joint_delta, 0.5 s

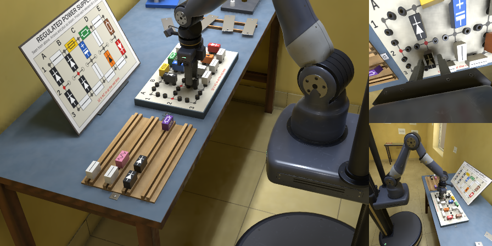R joints 17 39 93 0 48 -16, 475 -130 51, 0 0 -100, -2 -100 0, 36. Torso joints 520. Base. Camera 6 1090 909, 30 -72 -62, -94 -35 -4

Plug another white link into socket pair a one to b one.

R441454482499564645500 B500500500
